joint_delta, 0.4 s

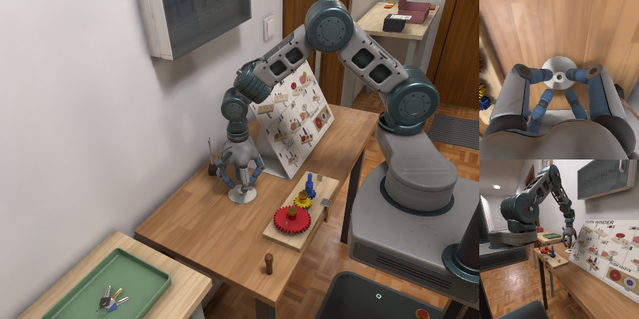R joints 61 -88 42 96 0 42 72, 515 43 812, 0 0 -100, 71 -71 0, 40, tips 0 -29 157, 30 0 158, 0 29 157, -29 0 157. Torso joints 578. Base. Camera 56 713 1500, 45 -66 -60, -85 -52 -7

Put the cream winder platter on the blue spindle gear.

R495506531500500468499495t500504500i494500499m500495500r504500500 B500500500
